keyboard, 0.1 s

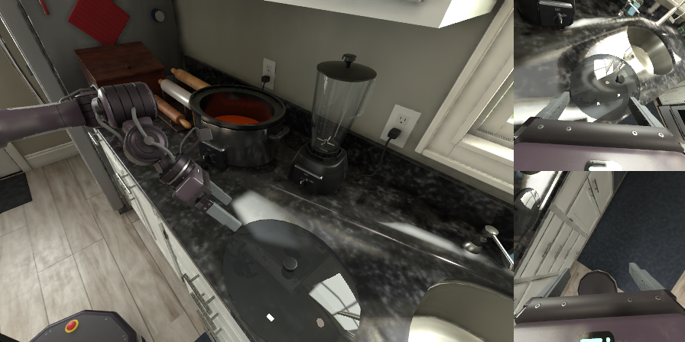R -397 251 -209, 43 90 7, -20 17 -96, 110. L -45 394 318, 71 70 -13, 24 -41 -88, 110. Camera 516, 2 66 75, 100 -4 0

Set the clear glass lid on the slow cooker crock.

L> d11 f1 s13 i4 e2
